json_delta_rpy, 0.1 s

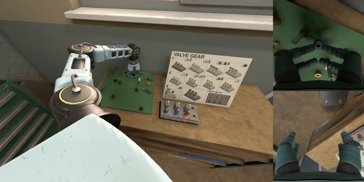R 376 -262 305, 0 0 -100, 0 100 0, 112, tips 19 -66 131, 19 66 131, -19 66 131, -19 -66 131. L 454 529 32, 0 0 -100, 87 -49 0, 12, tips 19 14 109, 19 -15 110, -19 -9 107, -19 9 107. Base. Head 51 50. Camera 102 61 564, 40 50 -77, 78 -63 0

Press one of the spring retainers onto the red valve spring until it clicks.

{"left": {"position": {"x": 0.6, "y": -12.2, "z": 15.1}, "rotation": {"roll": 0.0, "pitch": 0.0, "yaw": -0.7}, "grip": 0.00}}
